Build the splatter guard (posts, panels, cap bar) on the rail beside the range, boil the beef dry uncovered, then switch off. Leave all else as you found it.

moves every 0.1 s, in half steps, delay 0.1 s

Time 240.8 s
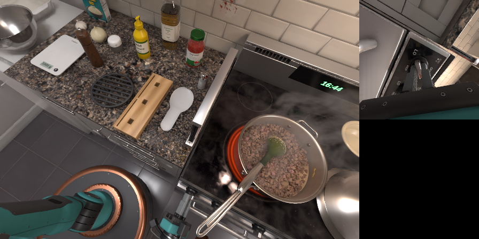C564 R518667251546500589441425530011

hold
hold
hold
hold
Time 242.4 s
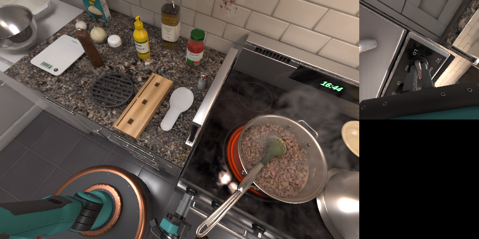C564 R518667251546500589441425530011

hold
hold
hold
hold
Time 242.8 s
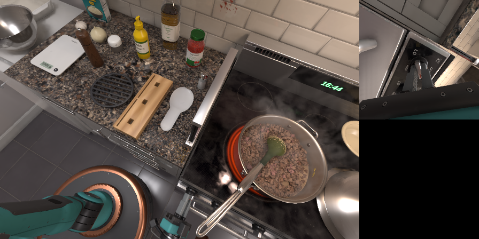C564 R518667251546500589441425530011

hold
hold
hold
hold
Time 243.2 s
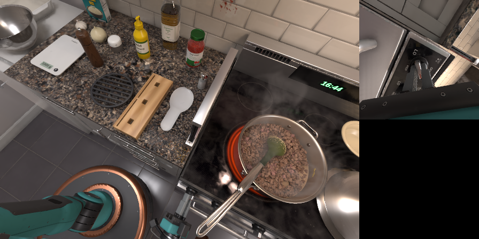C564 R518667251546500589441425530011

hold
hold
hold
hold
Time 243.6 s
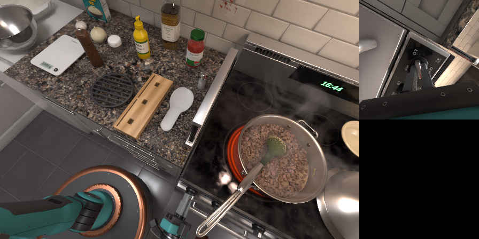C564 R518667251546500589441425530011

hold
hold
hold
hold
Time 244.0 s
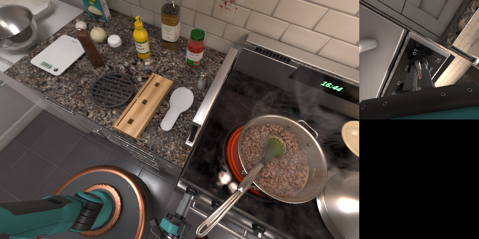C564 R518667251546500589441425530011

hold
hold
hold
hold
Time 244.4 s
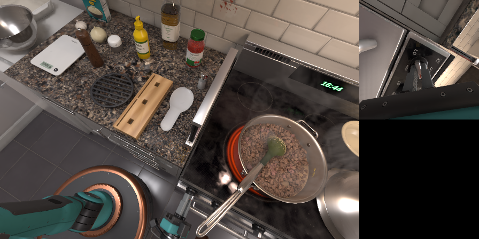C564 R518667251546500589441425530011

hold
hold
hold
hold
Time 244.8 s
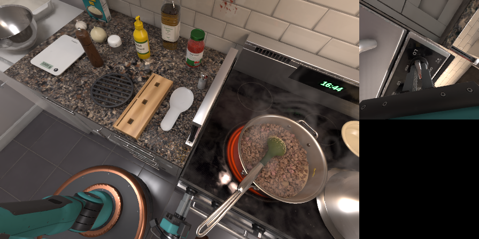C564 R518667251546500589441425530011

hold
hold
hold
hold
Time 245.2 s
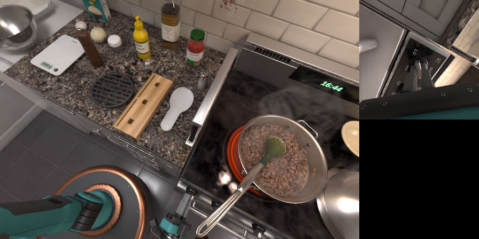C564 R518667251546500589441425530011

hold
hold
hold
hold
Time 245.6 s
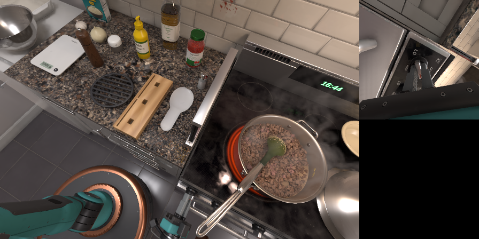C564 R518667251546500589441425530011

hold
hold
hold
hold
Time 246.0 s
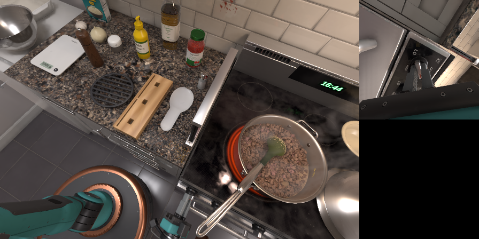C564 R518667251546500589441425530011

hold
hold
hold
hold
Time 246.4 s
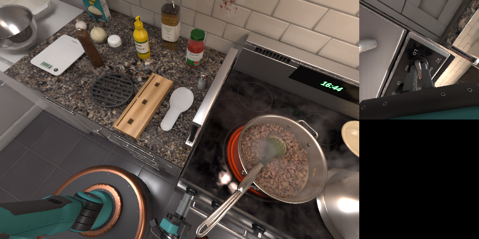C564 R518667251546500589441425530011

hold
hold
hold
hold
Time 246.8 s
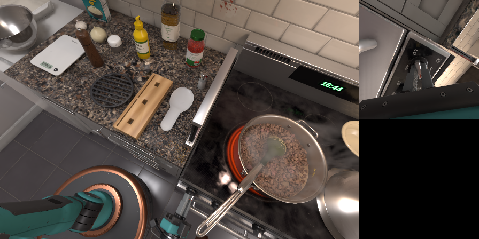C564 R518667251546500589441425530011

hold
hold
hold
hold
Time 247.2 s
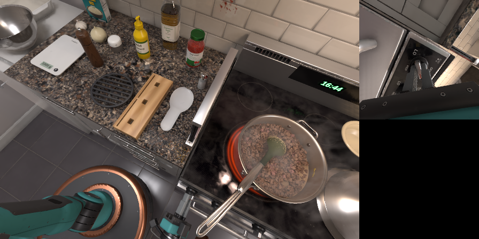C564 R518667251546500589441425530011

hold
hold
hold
hold
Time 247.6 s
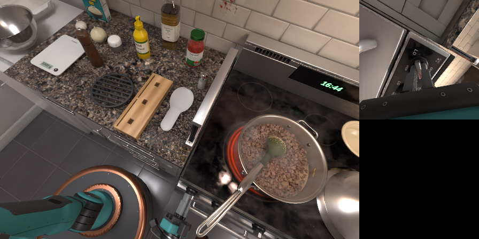C564 R518667251546500589441425530011

hold
hold
hold
hold
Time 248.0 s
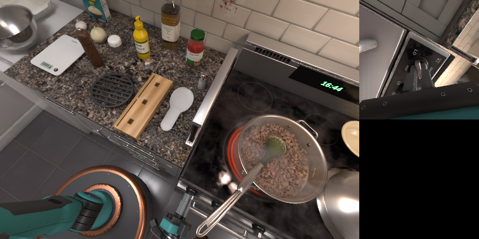C564 R518667251546500589441425530011

hold
hold
hold
hold
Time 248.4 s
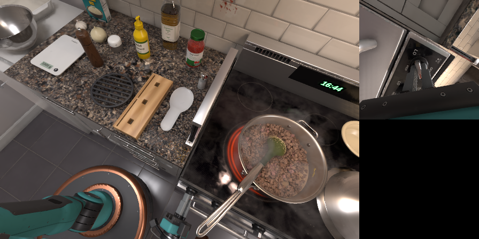C564 R518667251546500589441425530011

hold
hold
hold
hold
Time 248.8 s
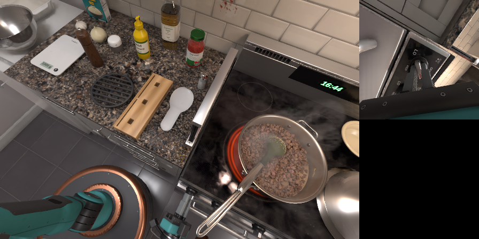C564 R518667251546500589441425530011

hold
hold
hold
hold
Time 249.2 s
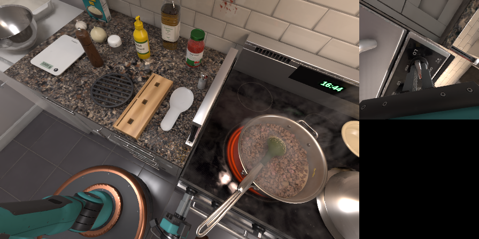C564 R518667251546500589441425530011

hold
hold
hold
hold
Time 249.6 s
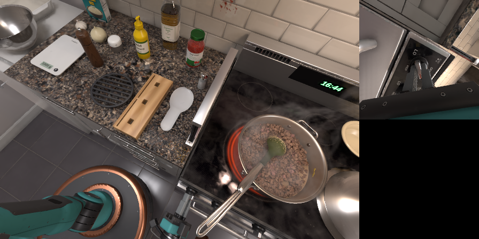C564 R518667251546500589441425530011

hold
hold
hold
hold
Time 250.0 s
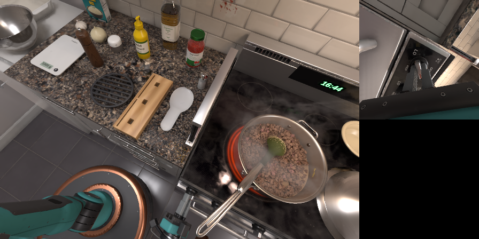C564 R518667251546500589441425530011

hold
hold
hold
hold
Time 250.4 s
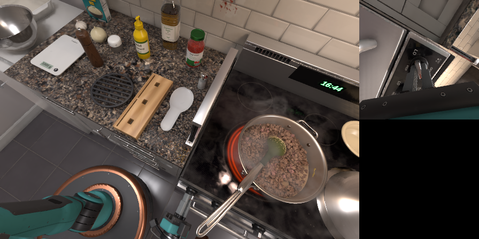C564 R518667251546500589441425530011

hold
hold
hold
hold
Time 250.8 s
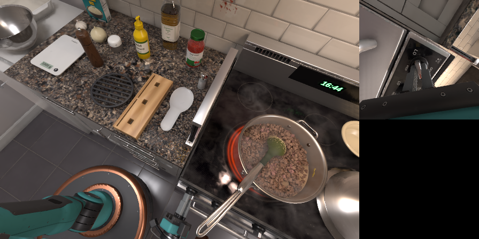C564 R518667251546500589441425530011

hold
hold
hold
hold
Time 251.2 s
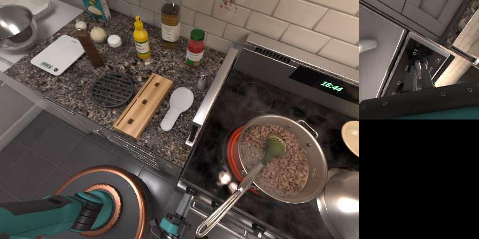C564 R518667251546500589441425530011

hold
hold
hold
hold
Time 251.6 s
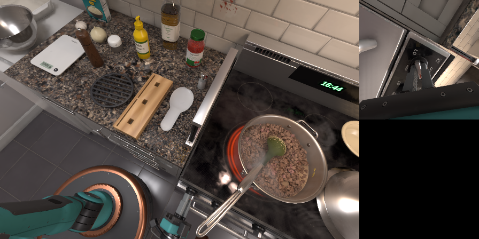C564 R518667251546500589441425530011

hold
hold
hold
hold
